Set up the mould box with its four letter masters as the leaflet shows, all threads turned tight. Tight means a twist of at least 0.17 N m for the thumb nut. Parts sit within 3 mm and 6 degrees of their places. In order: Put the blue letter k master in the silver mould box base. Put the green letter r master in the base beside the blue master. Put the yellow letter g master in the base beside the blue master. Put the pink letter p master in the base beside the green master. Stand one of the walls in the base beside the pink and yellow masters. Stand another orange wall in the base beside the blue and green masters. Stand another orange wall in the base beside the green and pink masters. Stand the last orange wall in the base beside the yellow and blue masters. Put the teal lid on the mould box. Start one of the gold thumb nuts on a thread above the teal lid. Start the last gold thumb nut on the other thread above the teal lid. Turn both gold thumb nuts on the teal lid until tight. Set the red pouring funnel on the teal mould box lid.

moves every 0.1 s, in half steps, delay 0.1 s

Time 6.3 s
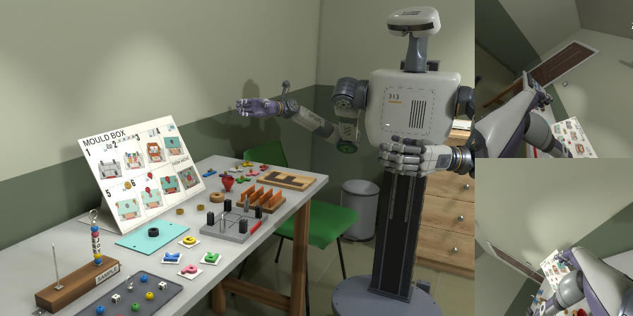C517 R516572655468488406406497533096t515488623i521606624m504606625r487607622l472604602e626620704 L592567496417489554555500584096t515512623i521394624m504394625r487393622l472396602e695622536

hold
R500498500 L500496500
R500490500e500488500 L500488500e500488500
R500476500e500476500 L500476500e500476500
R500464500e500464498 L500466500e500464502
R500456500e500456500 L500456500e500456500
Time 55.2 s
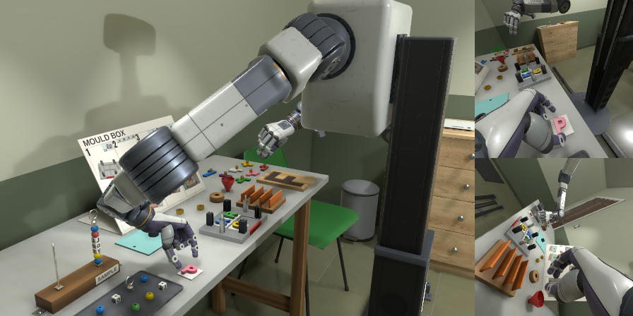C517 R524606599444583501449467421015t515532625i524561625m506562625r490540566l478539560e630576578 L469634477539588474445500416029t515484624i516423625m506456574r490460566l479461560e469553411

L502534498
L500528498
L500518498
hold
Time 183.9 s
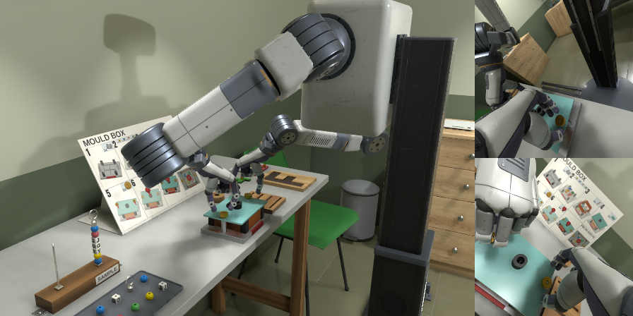C517 R508620559499600503407498536056t515511625i523582625m506582625r490540566l478539559e608585581 L489619521499600501408500462031t515476624i523430625m506430625r490460566l478461560e462557437

R461492624538446506500 L429454417514446504500
R458502634540444503500 L420470406516438504500
R458510632540446499500 L419482404516436502500
R461518624541450497500 L424490413516440502500e548436383
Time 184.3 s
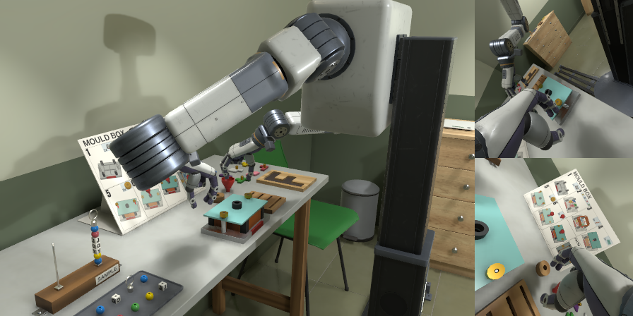C517 R500618584492596527400491499056t515511625i523582625m506582625r490540566l478539559e606572601 L475610506495599509428502431031t515476624i523430625m506430625r490460566l478461560e465548412

R464524617539454496500 L431496421514448500500
R474530590531466496500 L446502441512460499500
R481532560521478496500 L463508455510470499500
R491526529510488497500 L479508473506482501500
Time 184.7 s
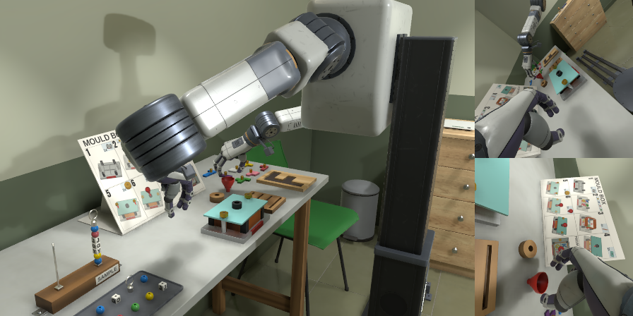C517 R494623606485588545405499470056t515511625i523582625m506582625r490540566l478539559e602561612 L462609492491598516454510412031t515476624i523430625m506430625r490460566l478461560e474537392

R497514512 L489504487
R500504502
hold
hold
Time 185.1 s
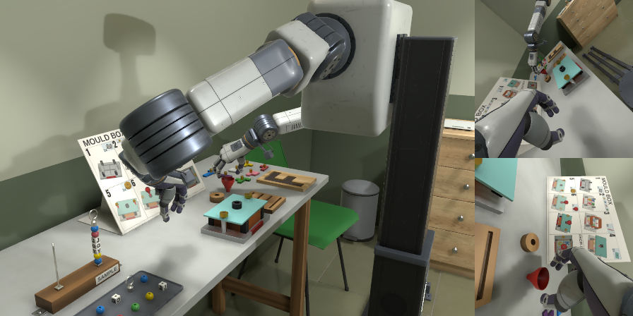C517 R493626609484587547406500467056t515511625i523582625m506582625r490540566l478539559e600561612 L460610490490598517459512409031t515476624i523430625m506430625r490460566l478461560e476535389

R498514500
R500528500
R500536500
R500530500
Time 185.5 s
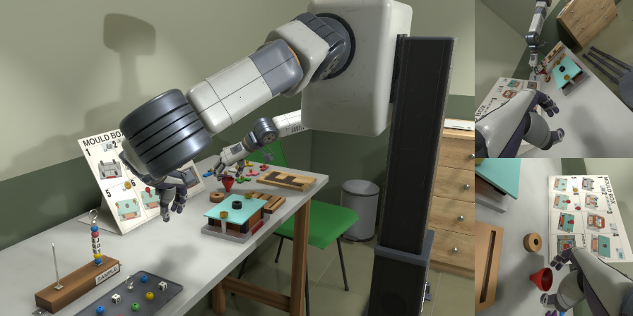C517 R493629609484587547406500467056t515511625i523582625m506582625r490540566l478539559e600562612 L460610490490598517459512409031t515476624i523430625m506430625r490460566l478461560e476535389

R500518498
hold
hold
hold
Rt500506500i500495500m500495500
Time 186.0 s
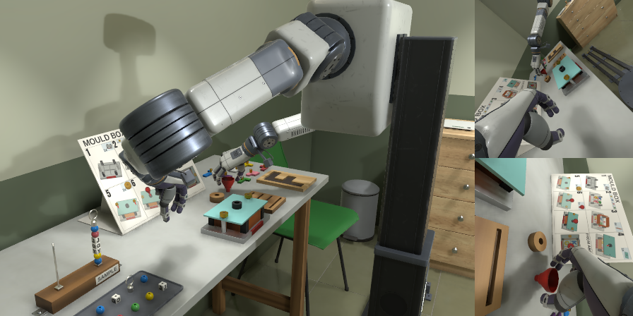C517 R493632608484587547406500467056t515511625i523582625m506582625r490540566l478539559e600564610 L460610490490598517459512410031t515476624i523430625m506430625r490460566l478461560e476535389

hold
Ri500495500m500495500
Rt500504500i500495500m500495500
Rt500504500m500495500
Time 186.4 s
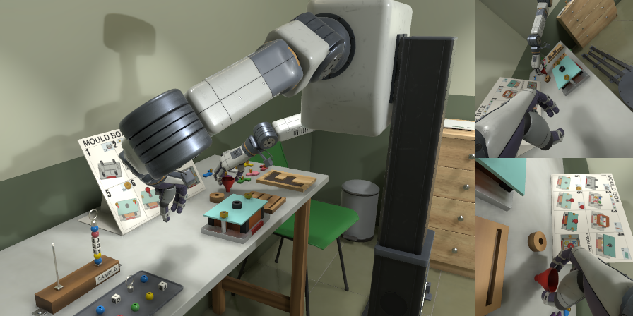C517 R493632608484587547406500467045t515517625i523577625m506577625r490540566l478539559e600564610 L460610490490598517459512410031t515476624i523430625m506430625r490460566l478461560e476535389

Rt500499500i500496500m500498500
Rt500504499i500499500
Rt500509499i500499500m500498499r500501498l501501498
R500488500r500500497
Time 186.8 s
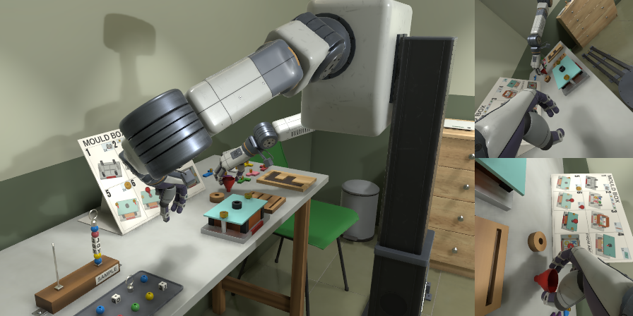C517 R493632608484587547406500467043t515517624i524575625m506575625r490540565l479539559e600564610 L460610490490598517459512410031t515476624i523430625m506430625r490460566l478461560e476535389

R500464500i500497500m500496499r500500497l501500497
R502438482i500495500m500495499r500500497l500500498
R506420450r500500497l500500498e504482515
R510420413i499496499r500500497l500500498e500498502
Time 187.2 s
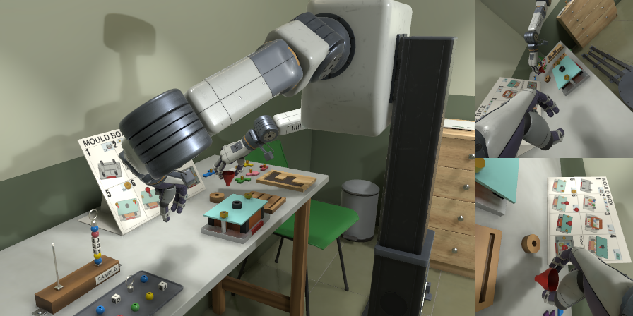C517 R493624606484587547406500467042t515518625i524575626m506575625r490540562l479540556e601562612 L460610490490598517459512410031t515476624i523430625m506430625r490460566l478461560e476535389

R513436385e492522485
R515458367t501508499r500501498l500501498
R516470361
R516478361
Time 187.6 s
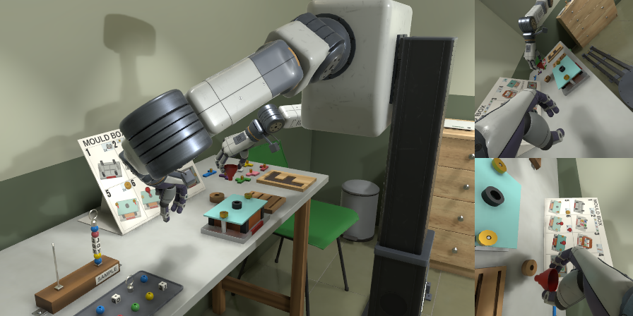C517 R496612584483587547406500467042t515518625i523575625m506575625r490541559l479540554e600565610 L460610490490598517459512410031t515476624i523430625m506430625r490460566l478461560e476535389

R516484361r500501499l500501499
R518490361
R517494367
R516500381e467552420
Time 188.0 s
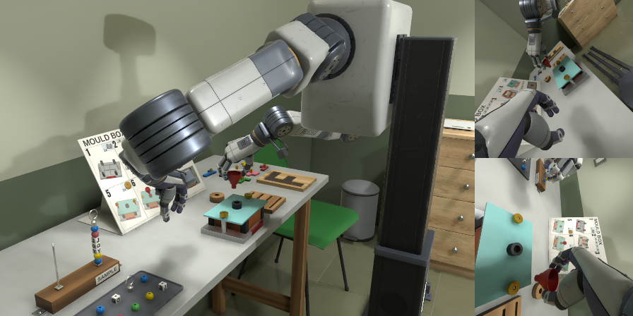C517 R499609553484587547406500467042t515518625i523575625m506575625r490542558l478541552e592581592 L460610490490598517459511410031t515476624i523430625m506430625r490460566l478461560e476535389

R511506403e474538433
R508510434
R503514470
R501514494
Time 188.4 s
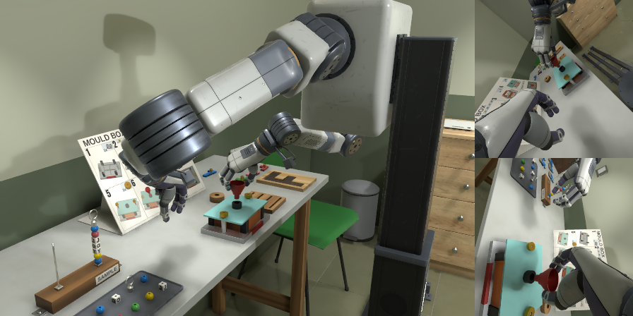C517 R501610539484586548406500467042t515518625i523575625m506575625r490542558l478541552e588587582 L460610490490598517459512410031t515476624i523430625m506430625r490460566l478461560e476535389

hold
hold
hold
hold
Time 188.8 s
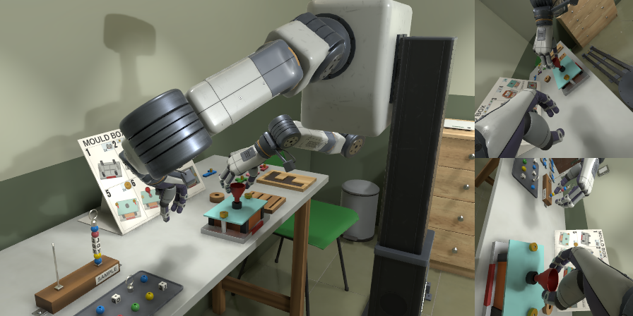C517 R501612539484587547406500467042t515518625i523575625m506575625r490542558l478541552e588587581 L460610490490598517459512410031t515476624i523430625m506430625r490460566l478461560e476535389

R500502500500500498500
R498504500500500496500
R498504500
R498504500
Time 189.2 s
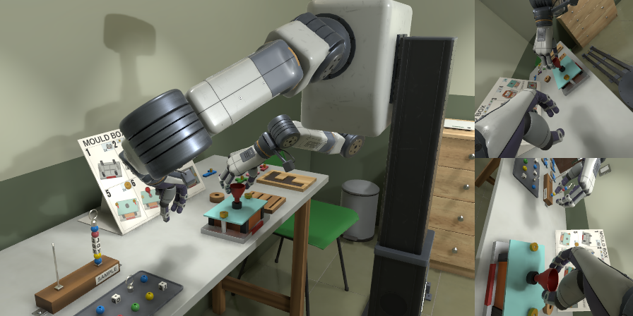C517 R501612539485587547406502467042t515518625i523575625m506575625r490542558l478541552e588587581 L460610490490598517459512410031t515476624i523430625m506430625r490460566l478461560e476535389

R500506500
R502508500
R502510500
R500512500
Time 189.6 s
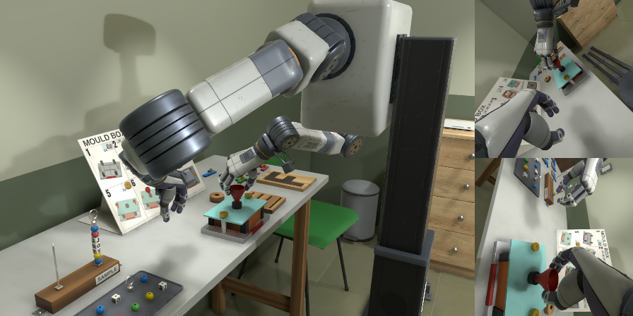C517 R501613539485587548406502467042t515518625i523575625m506575625r490542558l478541552e588587581 L460610490490598517459512410031t515476624i523430625m506430625r490460566l478461560e476535389

R500514500
R500514500
R500512500
R500510500
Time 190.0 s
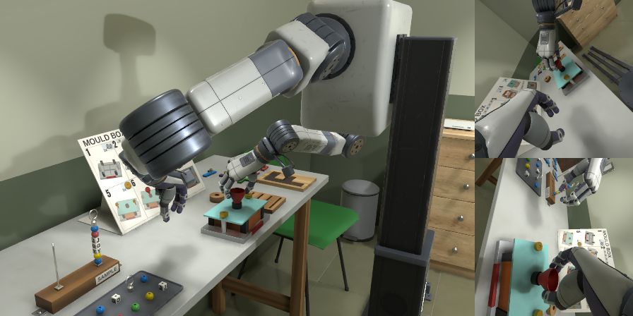C517 R501616539485587547406502467042t515518625i523575625m506575625r490542558l478541552e589587581 L460610490490598517459512410031t515476624i523430625m506430625r490460566l478461560e476535389

hold
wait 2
Rt500504500i500498500m500498500
Rt500501500i500499500m500499500
Rt500498500i500502500m500502500
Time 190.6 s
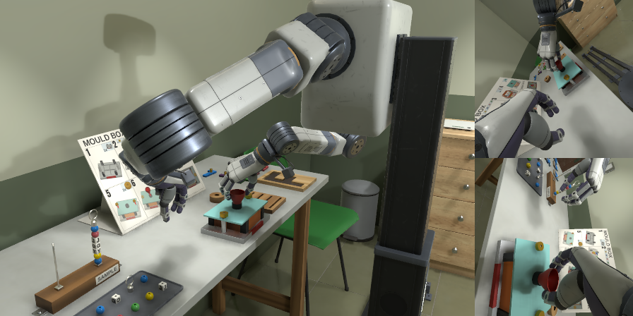C517 R501617539485587547406502467043t515517625i523575625m506575625r490542558l478541552e589587581 L460610490490598517459512410031t515476624i523430625m506430625r490460566l478461560e476535389

Rt500496500i500504500m500504500
Rt500493500i500508500m500507500r500500502l500500502
Rt500495500i500505500r500500503
Rr500500504l501497503
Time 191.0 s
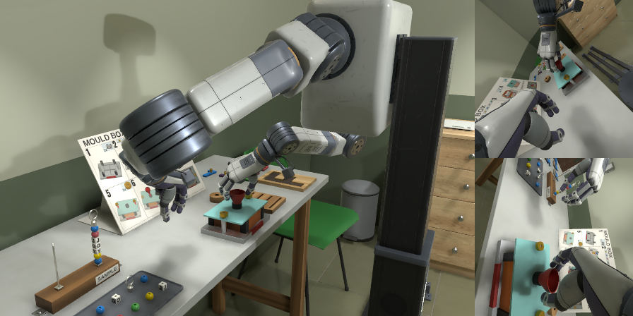C517 R501617539485587547406502467054t515512625i524581625m506581625r490542559l478541553e589587581 L460610490490598517459512410031t515476624i523430625m506430625r490460566l478461560e476535389

Rt500500499m500501500r499500504l501498503
R500498500l500500503
R500494500r500500502l500500503
R500482500r500500502
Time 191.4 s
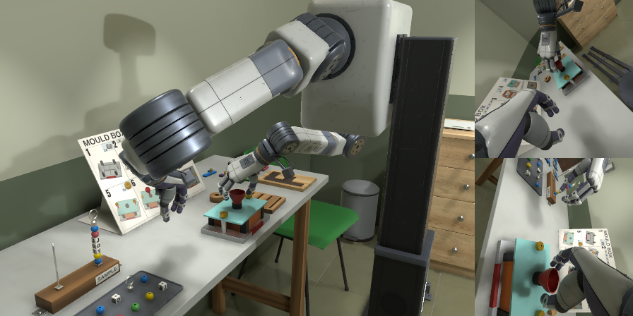C517 R501617539485587547406502467056t515511624i524582625m506582625r490541563l478540557e589587581 L460610490490598517459512410031t515476624i523430625m506430625r490460566l478461560e476535389

R498464500
R503450523496494498500r500499501l500500501
R511444562489484493500r500499501
R518452603483474490500e537420629
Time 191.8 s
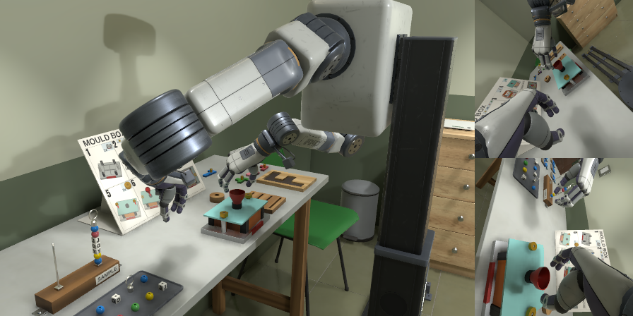C517 R501610541485588546407502465056t515511624i524582625m506582625r490541565l478539559e588587582 L460610490490598517459512410031t515476624i523430625m506430625r490460566l478461560e476535389

R524466626477468489500
R527480634475464489500
R527490632475464491500
R524496626477466493500
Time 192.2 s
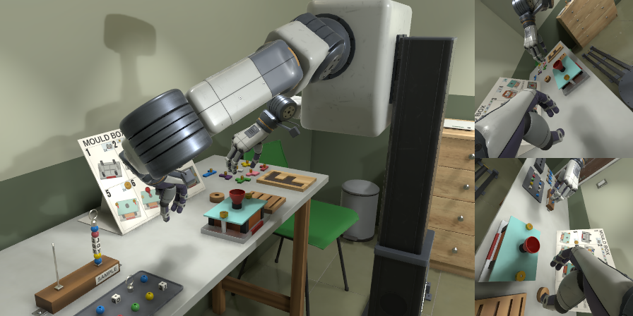C517 R506604564483594529417502444056t515511624i524582625m506582625r490540566l478539559e599567608 L460610490490598517459512410031t515476624i523430625m506430625r490460566l478461560e476535389

R521502613478470495500
R518506605480474498500
R517514599482474498500
R517520597482474498500
